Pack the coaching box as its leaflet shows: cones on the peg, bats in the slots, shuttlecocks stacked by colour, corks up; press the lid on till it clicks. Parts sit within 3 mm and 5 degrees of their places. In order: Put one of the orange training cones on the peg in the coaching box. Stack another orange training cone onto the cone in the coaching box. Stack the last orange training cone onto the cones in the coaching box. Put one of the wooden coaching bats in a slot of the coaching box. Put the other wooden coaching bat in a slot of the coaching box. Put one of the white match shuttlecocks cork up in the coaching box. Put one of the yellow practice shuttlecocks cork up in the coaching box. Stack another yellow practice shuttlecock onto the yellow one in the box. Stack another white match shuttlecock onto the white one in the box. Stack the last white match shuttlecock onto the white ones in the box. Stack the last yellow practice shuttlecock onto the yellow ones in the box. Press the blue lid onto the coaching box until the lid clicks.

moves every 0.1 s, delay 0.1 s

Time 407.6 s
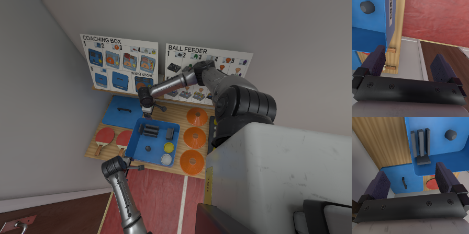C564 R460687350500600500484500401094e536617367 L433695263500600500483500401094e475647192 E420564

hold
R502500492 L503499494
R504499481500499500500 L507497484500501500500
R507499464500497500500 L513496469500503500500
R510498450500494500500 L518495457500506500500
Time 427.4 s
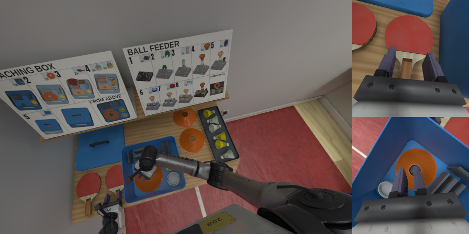C567 R458688245470581450414500552015e549657248 L409719222476553581596500528056e390625156 E479567

R543486537501511498500
R546491539502513498500
R547494540502515498500
R548498540501516498500
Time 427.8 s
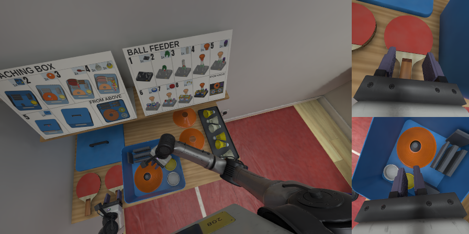C567 R476683261464583458425500566015e566658252 L409719222476553581596500528056e389625156 E479567

R548502539501516499500
R547507538501516500500
R547513537501516500500
R545521536500516500500
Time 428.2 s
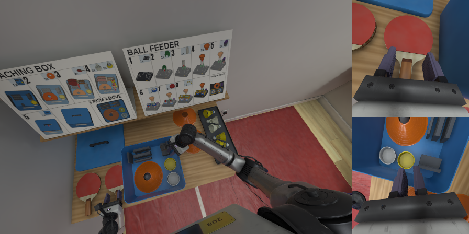C567 R496684278455584469443500582015e584656251 L409720222476553581596500528056e389625156 E479567

R542529535500516501500e531493493
R538535533500516502500
R535539532500515502500
R532539529499512501500
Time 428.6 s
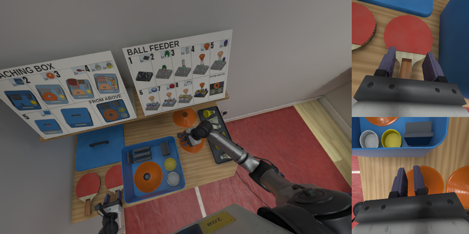C567 R514697293448583479463500593015e597653248 L409719222476553581596500528056e389625156 E479567

R529536527500509501500
R523528521500505501500
R516519514500502500500
R508509507
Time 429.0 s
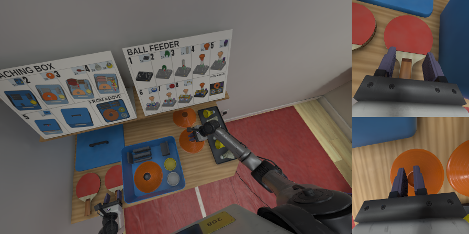C567 R525711303444582484474501597015e600653248 L409719222476553581596500528056e389625156 E479567

hold
R500501500
hold
hold
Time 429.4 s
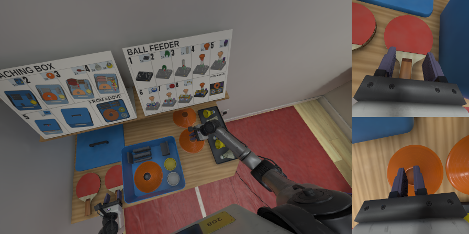C567 R527713305445582485474500597015e600652249 L409719222476553581596500528056e389625156 E479567

R501508500
R502516500
R501519500
R500516500
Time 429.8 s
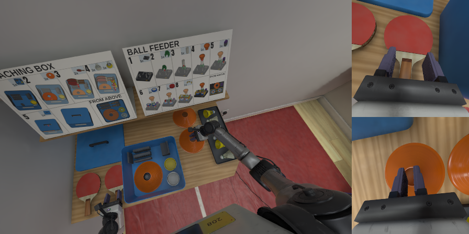C567 R527717305445582485474500597015e598653249 L409719222476553581596500528056e389625156 E479567

R500513500
R500510500
R500508500
R500507500500501500512
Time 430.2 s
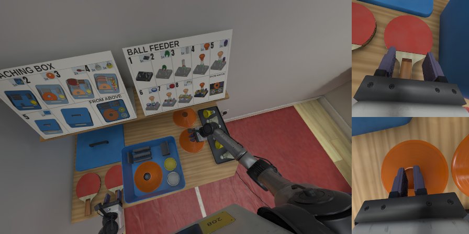C567 R527722305445582485474500597015e596654249 L409719222476553581596500528056e389625156 E479567

hold
hold
hold
hold
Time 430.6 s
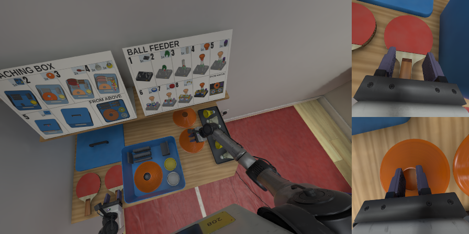C567 R527724305444582485475500597025e595654249 L409719222476553581596500528056e389625156 E479567

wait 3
R500488500
R500473499500499500500
R501457495501498499500
R502446490501496499500
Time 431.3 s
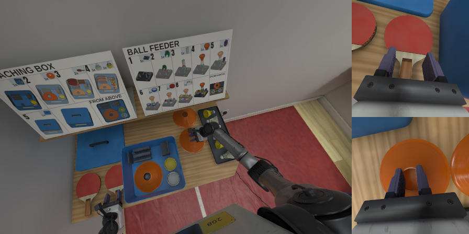C567 R527718304445582485474500597025e597653249 L409719222476553581596500528056e389625156 E479567

R502440486500493499500
R501439484500490499500
R496440480500487499500
R489444475500486498500
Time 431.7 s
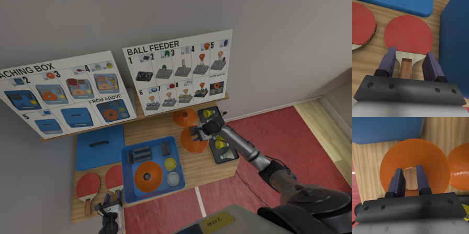C567 R528693299448583481465499594025e608649248 L409719222476553581596500528056e389625156 E479567

R476454469500486499500
R464465465500485499500
R454479462499485499500
R449489463499485500500
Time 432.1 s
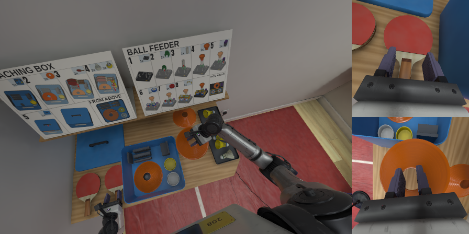C567 R519673286455585472447500585025e606648253 L409719222476553581596500528056e389625156 E479567

R447497463499486501500
R447501464499486501500
R447502464498486501500
R447502464498486501500
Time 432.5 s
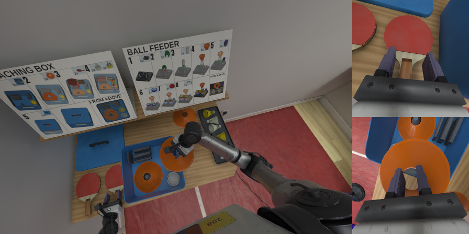C567 R497671270462584462430500572025e586655256 L409719222476553581596500528056e389625156 E479567

R447503465499486501500
R447505466499488501500
R448505468498491502500
R451505470498493502500
